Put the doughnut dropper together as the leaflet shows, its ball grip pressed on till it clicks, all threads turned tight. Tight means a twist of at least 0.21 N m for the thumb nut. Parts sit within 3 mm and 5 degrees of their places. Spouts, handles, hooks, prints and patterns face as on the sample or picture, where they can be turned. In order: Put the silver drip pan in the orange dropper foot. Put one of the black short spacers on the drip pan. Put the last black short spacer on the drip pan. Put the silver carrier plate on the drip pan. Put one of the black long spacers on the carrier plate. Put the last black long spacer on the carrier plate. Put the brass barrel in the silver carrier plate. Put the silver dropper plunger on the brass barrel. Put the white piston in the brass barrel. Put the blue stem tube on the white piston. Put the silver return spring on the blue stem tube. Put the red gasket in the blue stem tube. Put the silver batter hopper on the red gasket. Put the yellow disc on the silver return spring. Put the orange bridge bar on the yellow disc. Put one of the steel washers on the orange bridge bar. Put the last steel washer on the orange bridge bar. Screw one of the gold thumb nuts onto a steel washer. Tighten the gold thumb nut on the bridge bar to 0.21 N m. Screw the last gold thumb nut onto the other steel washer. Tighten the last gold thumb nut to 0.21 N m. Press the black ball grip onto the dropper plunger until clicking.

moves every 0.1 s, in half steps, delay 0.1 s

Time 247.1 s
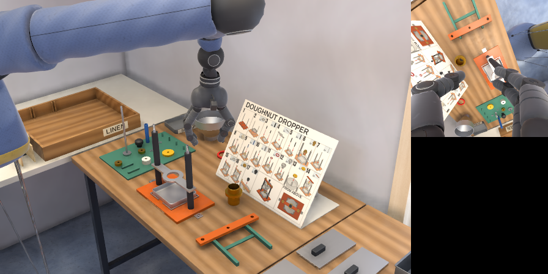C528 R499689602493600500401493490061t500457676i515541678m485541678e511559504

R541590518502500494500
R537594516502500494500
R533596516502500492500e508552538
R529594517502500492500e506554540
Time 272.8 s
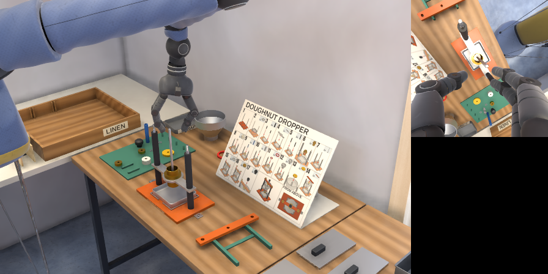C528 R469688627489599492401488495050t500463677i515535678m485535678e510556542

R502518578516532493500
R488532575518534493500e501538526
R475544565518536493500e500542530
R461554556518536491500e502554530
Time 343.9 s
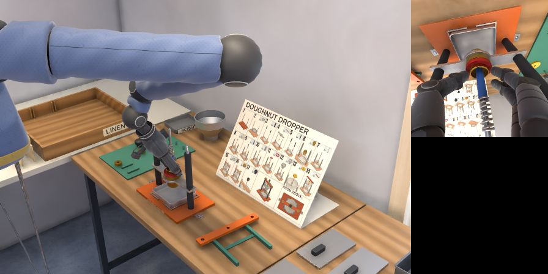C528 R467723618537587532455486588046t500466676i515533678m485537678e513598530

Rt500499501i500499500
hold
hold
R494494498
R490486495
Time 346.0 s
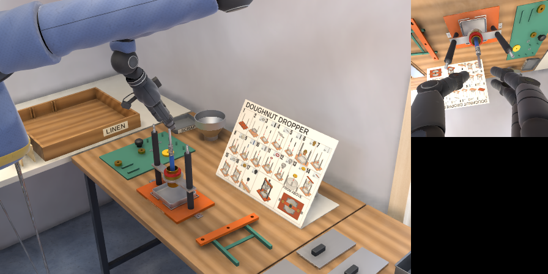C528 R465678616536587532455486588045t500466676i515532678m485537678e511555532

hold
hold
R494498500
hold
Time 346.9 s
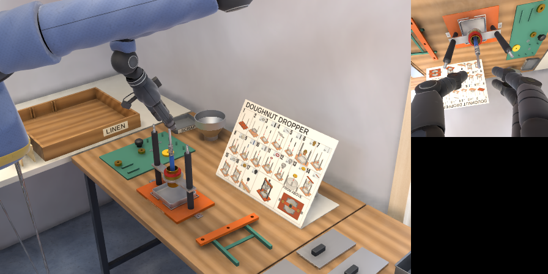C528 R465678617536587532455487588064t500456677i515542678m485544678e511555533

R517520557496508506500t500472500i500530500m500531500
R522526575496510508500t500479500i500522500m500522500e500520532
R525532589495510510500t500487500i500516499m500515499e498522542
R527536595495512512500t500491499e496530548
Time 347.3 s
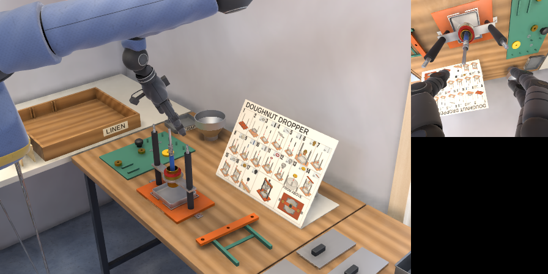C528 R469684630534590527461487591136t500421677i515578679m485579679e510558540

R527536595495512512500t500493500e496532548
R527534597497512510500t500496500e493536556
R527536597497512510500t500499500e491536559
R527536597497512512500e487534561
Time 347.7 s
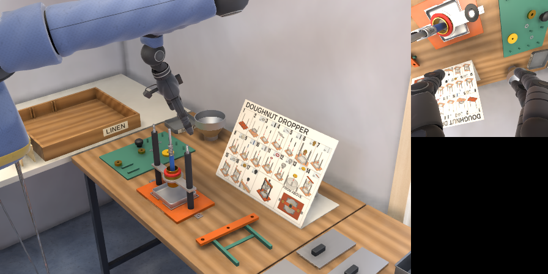C528 R476692650528594520471489595149t500413677i515584678m485584678e509563554

R527536597497512512500
R527536597497512510500
R527536597497512510500
R527536597497512510500e472540576
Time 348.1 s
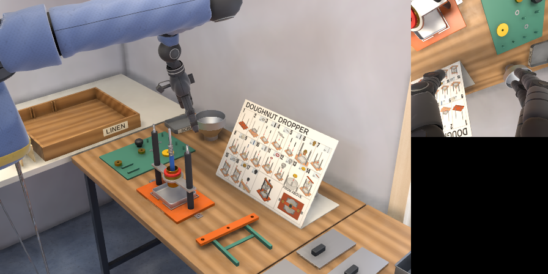C528 R483701671521597513481491598148t500414677i515584678m485584678e505571569

R527536597497512510500e466538580
R527536597495514510500
R527536595495514510500
R527536597497512510500
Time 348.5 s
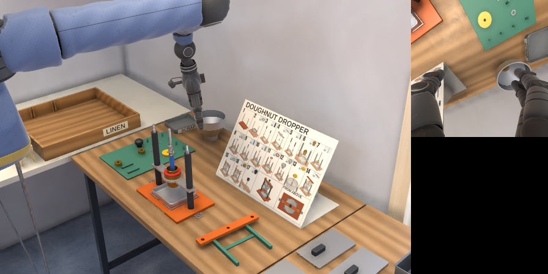C528 R489710691513599507492494599148t500414677i515584678m485584678e497579587

R527538595496512508500
R527534591496512508500e427552598
R524532585496510508500e415548598
R522530575498510506500
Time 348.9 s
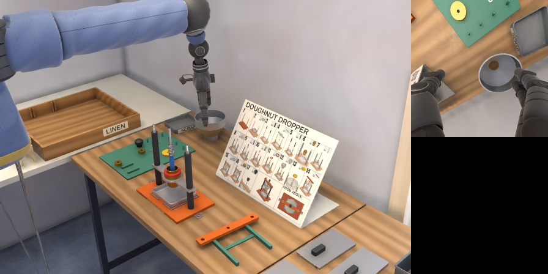C528 R496718711505600502501498600148t500414677i515584678m485584678e485589607

R517528565498508504500
R513518549498506504500e404548581
R506510532500504502500e425536564
R503500516e454526536
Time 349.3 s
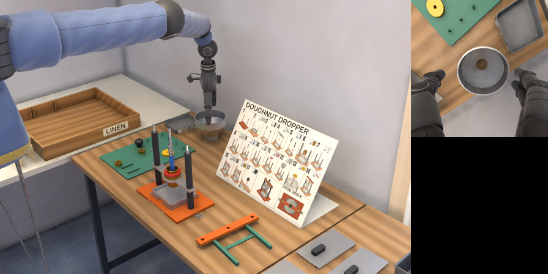C528 R500724724499600500506500600148t500414677i515584678m485584678e466599625

Re475520519
hold
hold
hold
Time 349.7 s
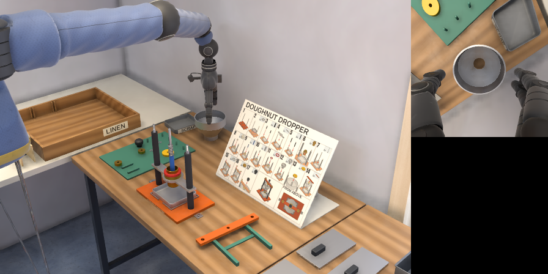C528 R500724725500600500507500600148t500414677i515584678m485584678e462601628

R496498498
hold
hold
hold
R498498492
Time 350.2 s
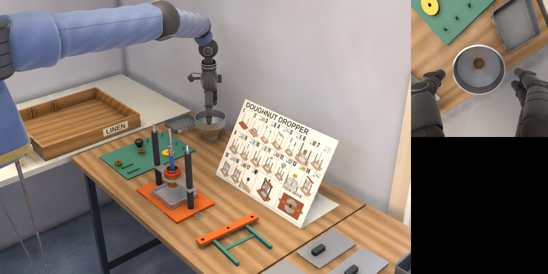C528 R500724725500600500507500600148t500414677i515584678m485584678e462601628

hold
hold
hold
R496496496
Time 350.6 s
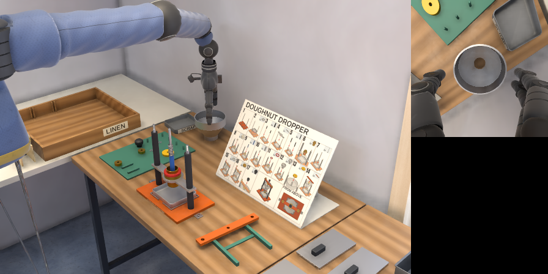C528 R501724725500600500507500600148t500414677i515584678m485584678e463601627

hold
hold
hold
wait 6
R494506498
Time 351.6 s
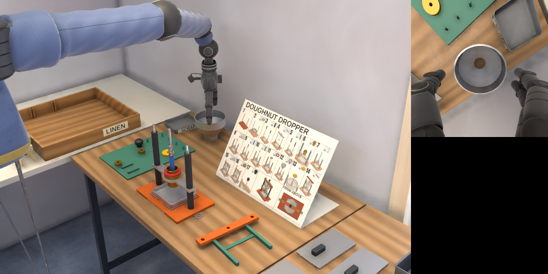C528 R501724725500600500507500600148t500414677i515584678m485584678e463600627

R494516498
R494528498
R496534498
R494528498
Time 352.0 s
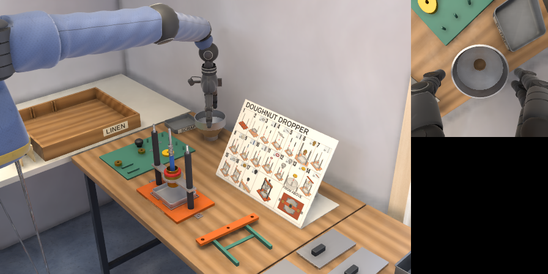C528 R500729725500600500507500600148t500414677i515584678m485584678e461603628

R494518498
Re477520515
hold
hold
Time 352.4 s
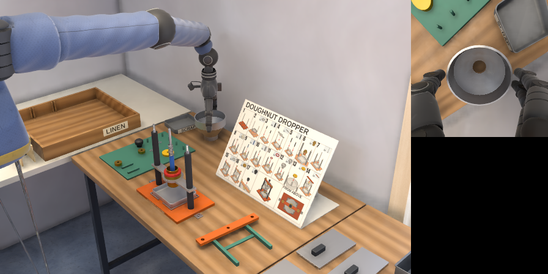C528 R500733725500600500507500600148t500414677i515584678m485584678e458608630

hold
Rt500505500i500495500m500495500
R496498496i500494500m500494500
Rt500505500
Rt500503500i500495500m500495500
Ri500495500m500495500
Rt500502500i500495500m500495500
Rt500503500i500495500m500495500
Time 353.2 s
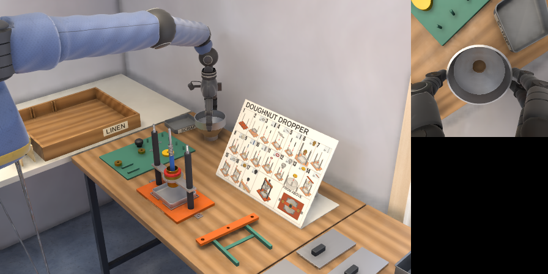C528 R500733725500600500507500600131t500421677i515574678m485574678e459607630

Rt500504500i500495500m500495500
Rt500504500i500495500m500494500
Rt500504500i500494500m500499500
Rt500502501i500497501m500497501
Rt500507501i500495501m500494501
Rt500512502i500491501m500490501
Rt500513502i500490501m500490501
Rt500514501i500488501m500488501
hold
Ri500488501
Rm500488501
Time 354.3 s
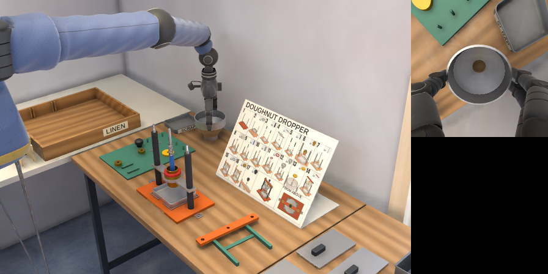C528 R500733725500600500507500600122t500425677i515570678m485570678e459607630

hold
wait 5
R496494496
R496486496
R496474494
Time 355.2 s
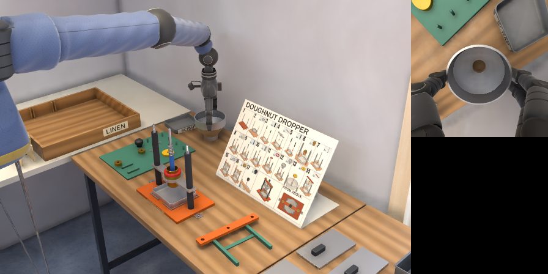C528 R500732725500600500507500600122t500425676i515570678m485569678e459607630

R493454484
R488436471
R483428449e570438450
R479430433e575436434
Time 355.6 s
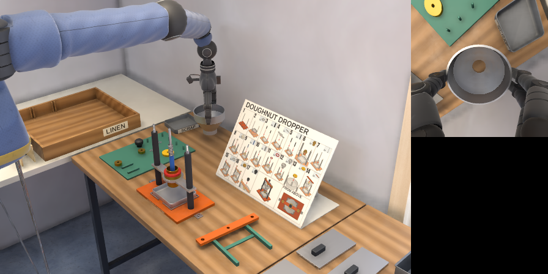C528 R499723722501600501507499600122t500425676i515570678m485569678e468599624

R476432421
R470436413498500502500
R469434409
R469436409
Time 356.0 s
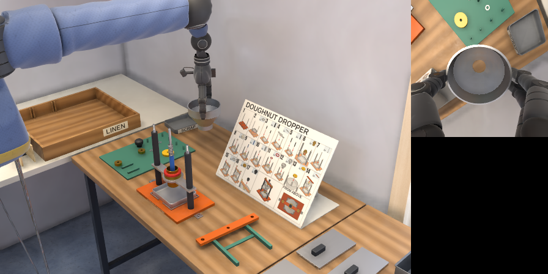C528 R494709705501600501507499600122t500425676i515570678m485569678e486585605

R469438407e544448424
R469436407e535426432
R469436405e531434432
R469434407e530448428
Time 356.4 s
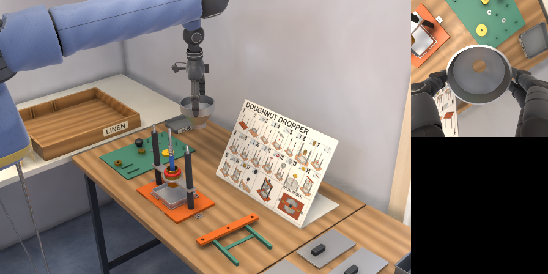C528 R488696685501600501507499600122t500425676i515570678m485569678e497573586

R469440405e528462426
R471438407e518440431
R471436407e513430431
R469436407e512442427
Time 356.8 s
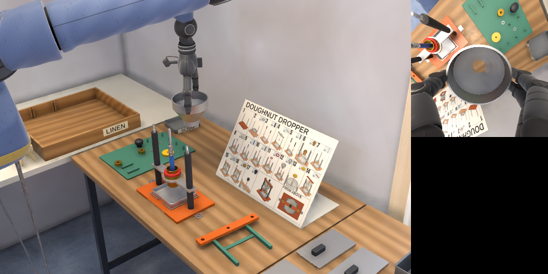C528 R482683666501600501507499600122t500425676i515570678m485569678e503560569

R469436407e514458421
R469438407496500500500e512466423
R469440407e510468423
R467440408e510470417
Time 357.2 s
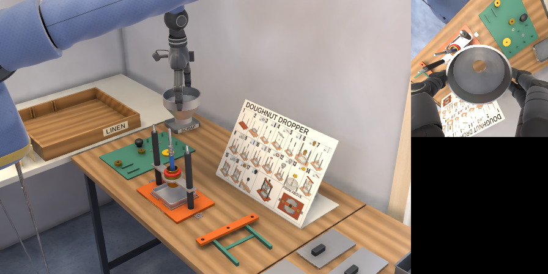C528 R475671646501600501507499600122t500425676i515570678m485569678e506549552

R467442406e508472413
R467448406e504476416
R472462415e496466428
R476482429e491460444
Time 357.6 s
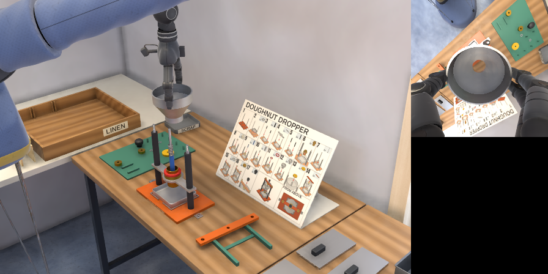C528 R469660626501600501507499600122t500425676i515570678m485569678e507542534

R481508451e498484464
R487534475e507518488
R495556490e512538503
R498568498e514544509
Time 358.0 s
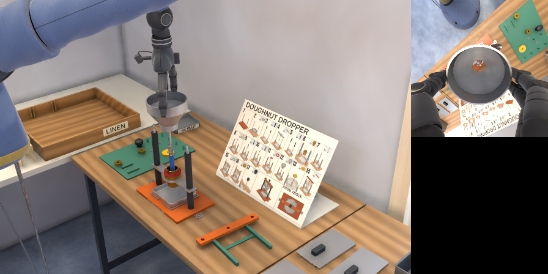C528 R466664618500600500507500600122t500425676i515570678m485569678e507539527

R496574500e515550513
R496572500e513548515
R496572498e516566507
R494572500
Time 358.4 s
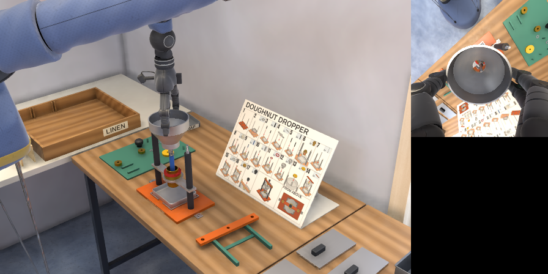C528 R467680617500600499507501600122t500425676i515570678m485569678e509548531

R496572500
R498566502
R496552500
R496534498e504524502
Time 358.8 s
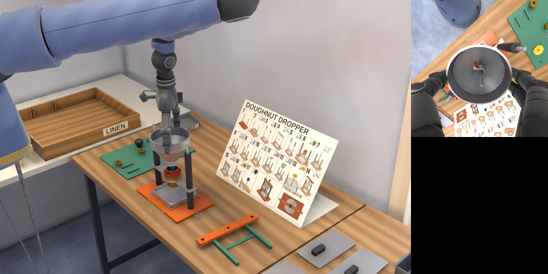C528 R466696617500600499507501600122t500425676i515570678m485569678e512561534

R496514500
R496502500
hold
hold
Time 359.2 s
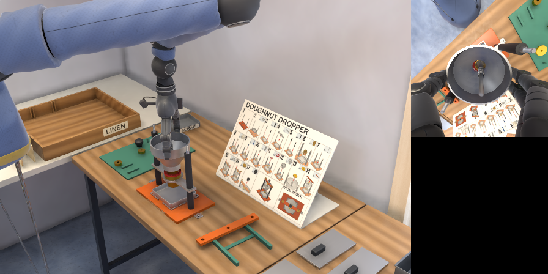C528 R466700617500600500507500600122t500425676i515570678m485569678e512564536

hold
hold
R496496502
R496496504
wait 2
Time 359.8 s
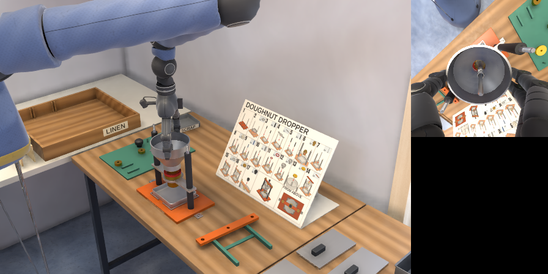C528 R466700618500600500507500600122t500425676i515570678m485569678e512564536

hold
hold
Rt500515502i500489501m500489501
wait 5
R498500502
R496506504
R496512504
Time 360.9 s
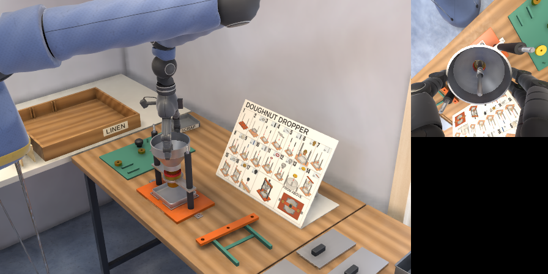C528 R466700618500600500507500600122t500425676i515570678m485569678e512564536

R496514502
R498512500
R498508500
R496504500
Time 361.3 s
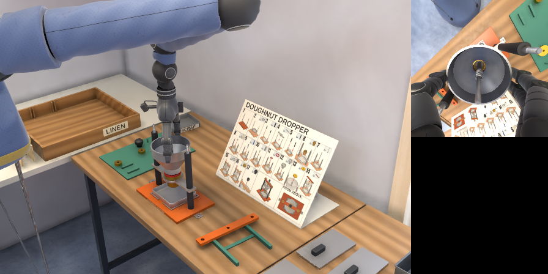C528 R466704619500600500507500600122t500425676i515570678m485569678e512567537

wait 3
Rt500507502i500494501m500495501
Rt500501500i500500501m500500501
Rt500499500i500502500m500502500
Rt500498500i500503500m500503500
Rt500497500i500503500m500504500
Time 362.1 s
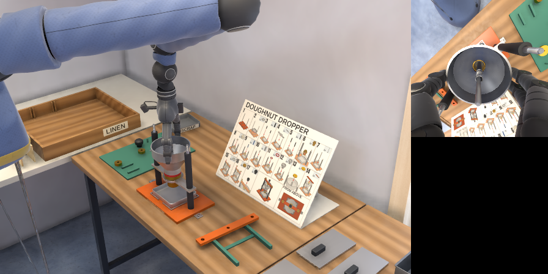C528 R466704618500600500507500600125t500424676i515571678m485571678e512567537

Rt500493500i500508500m500508500
Ri500509500m500509500
Rt500496500
hold
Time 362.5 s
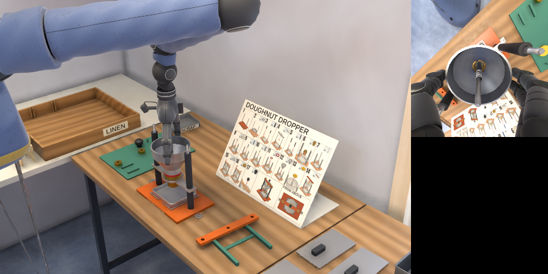C528 R466704619500600500507500600139t500417676i515578678m485578678e512568537

Rt500501500
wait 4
R498494500
R498490500
R496482500
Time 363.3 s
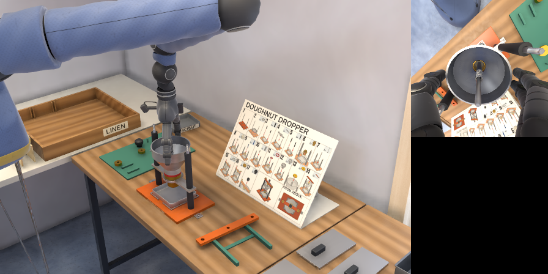C528 R466704619500600500507500600142t500417676i515581678m485582678e512567537

R496472500
R496470500
R498478498e499486490
R498486500e500490492
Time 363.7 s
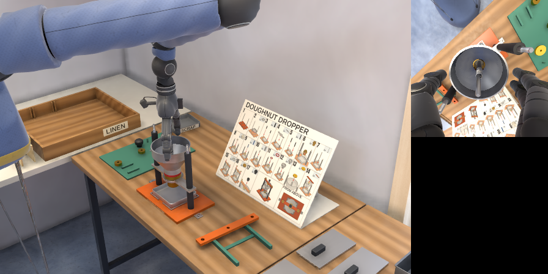C528 R466700619500600500507500600142t500417676i515581678m485582678e512565536

Re500498496
hold
hold
R490496507t500509500i500492500m500492500
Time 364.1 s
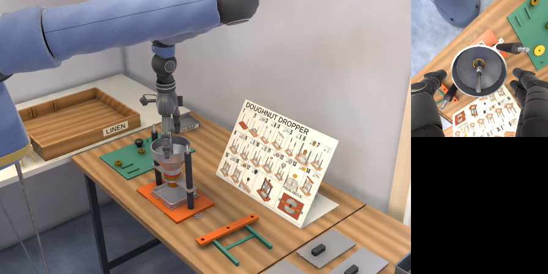C528 R466698619500600500507500600142t500417676i515581678m485582678e512563536

R485492519t500513500i500488500m500488500
R476486537i500488500m500488500e496492538
R469482556500498500500t500507500i500488500m500489500e493490554
R464482576500494500500t500504500i500488500m500488500e486492575
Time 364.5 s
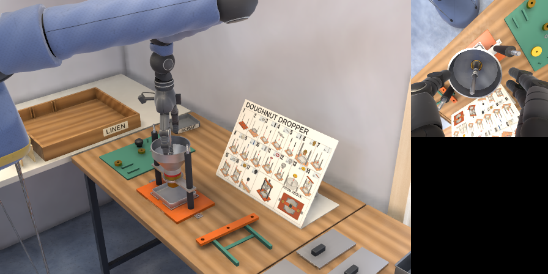C528 R464697622500600500507500600120t500428676i515571678m485571678e511562541

R465488590500494500500t500504500i500488500m500488500e480496585
R479488601502490500500t500506500i500488500m500488500e476500585
R497496604502486500500t500508500i500488500m500488500e476504579
R505512598500484500500t500509500i500488498m500488499e476516577
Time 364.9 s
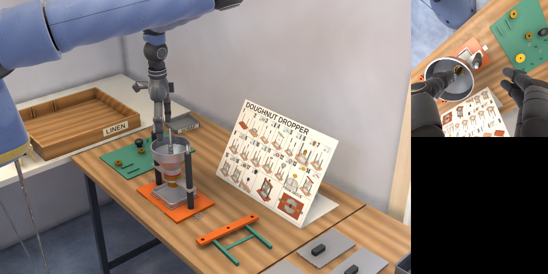C528 R459694641500600500502500600101t500433676i515557678m485558678e507560559

R507532590502486500500t500509500i500488492m500488493e476526573
R502554580502486500500t500509500i500488487m500488488
R498572572502486498500t500509500i500494492m500494492
R491582567502488498500t500511496i500497494m500496493
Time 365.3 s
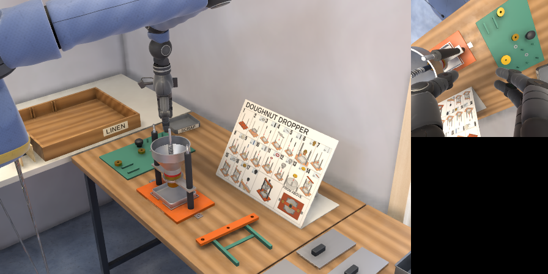C528 R460701661499600499491501600075t500444676i515541671m485542672e501565576

R489586561502490500500t500512490e475564559
R489588559502490500500t500511490i500499498e471564560
R489588559504490498500t500508501i500494498m500495498e467564560
R489586559504490498500t500498503i500500499m500500499e465566560
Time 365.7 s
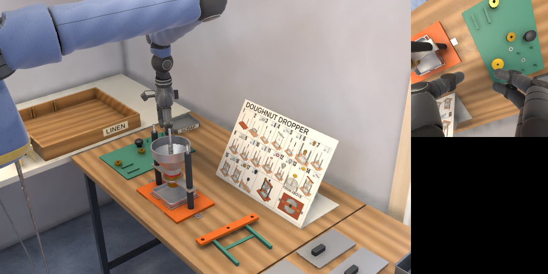C528 R459720675499600499482501598057t500459668i515538665m485537665e495578591

R489584555502490498500t500500496e463566552
R490576547502490500500t500504495i500498499m500498499e464560548
R492560538502492500500t500500495i500501500m500501500
R495540526t500500497
